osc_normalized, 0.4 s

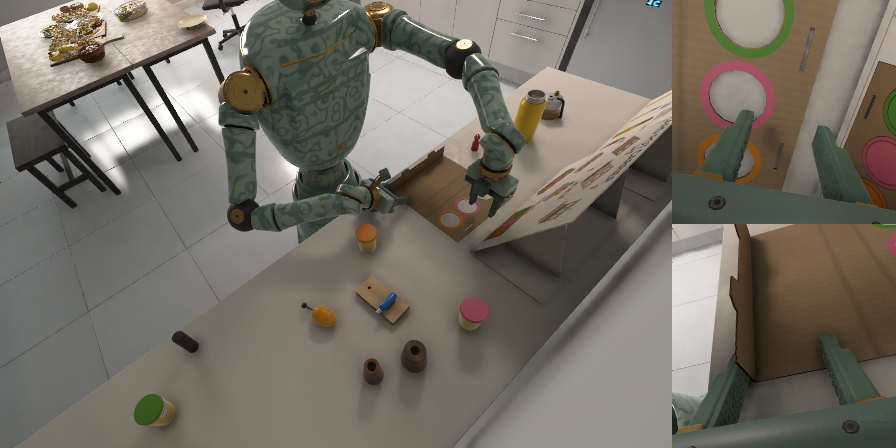R 439 -8 17, 1 85 -52, 100 -2 -1, 58. L 647 92 43, 0 0 -100, 100 -2 0, 50. Base. Camera 919 -502 762, -55 30 -78, 62 77 -14

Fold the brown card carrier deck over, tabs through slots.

[0.000, 0.000, 0.000, 0.000, 0.000, 0.000, -0.04, -0.014, 0.028, -0.200, 0.000, 0.024, 0.000, 0.09, 0.000, 0.000, 0.000]
